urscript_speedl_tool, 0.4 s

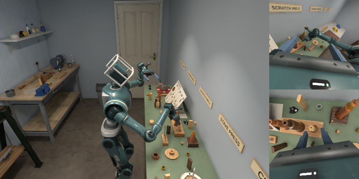R 365 922 1187, 48 86 15, 29 0 -96, 45. L 154 594 1402, 50 35 -79, -82 -12 -56, 110. Base. Camera 1076, -1 45 89, 100 2 0

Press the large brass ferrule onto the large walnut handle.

speedl(in_tool([-0.069, 0.190, -0.021, -0.16, 0.02, 0.27]), a=5) # right
rq_move(151) # right
speedl(in_tool([0.000, 0.000, 0.000, 0.00, 0.00, 0.00]), a=5) # left
rq_move(0) # left
set_base([0.000, 0.000, 0.000])
